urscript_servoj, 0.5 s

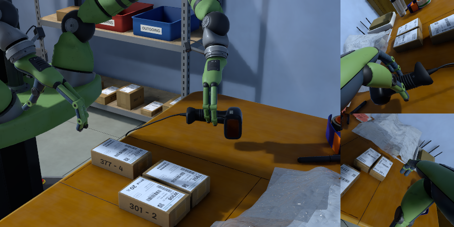R joints -63 -14 -60 129 -62 32 40, 497 -330 204, 0 0 -100, 100 -1 0, 118, tips 15 -47 128, 23 130 131, 7 130 131. L joints 17 44 37 93 -25 30 -44, 693 79 102, 10 -1 -99, -42 90 -5, 52, tips 20 -17 147, 25 -71 147, 6 -98 144. Torso joints 351. Camera 1247 -1004 685, -49 76 -43, 84 54 -1
servoj([-1.0935, -0.2503, -1.0458, 2.2562, -1.0813, 0.5587, 0.6969]) # right
rq_move(0) # right
set_thumb([0.015, -0.047, 0.128]) # right
set_index([0.023, 0.130, 0.131]) # right
set_middle([0.007, 0.130, 0.131]) # right
servoj([0.3043, 0.7639, 0.6532, 1.6174, -0.4391, 0.5168, -0.7654]) # left
rq_move(143) # left
set_thumb([0.020, -0.017, 0.147]) # left
set_index([0.025, -0.071, 0.147]) # left
set_middle([0.006, -0.098, 0.144]) # left
set_torso([0.351])

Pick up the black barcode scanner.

set_thumb([0.015, -0.047, 0.129]) # right
servoj([0.3025, 0.7549, 0.6577, 1.6123, -0.4331, 0.5287, -0.7617]) # left
rq_move(175) # left
set_thumb([0.021, -0.029, 0.146]) # left
set_index([0.022, -0.053, 0.141]) # left
set_middle([0.006, -0.099, 0.144]) # left
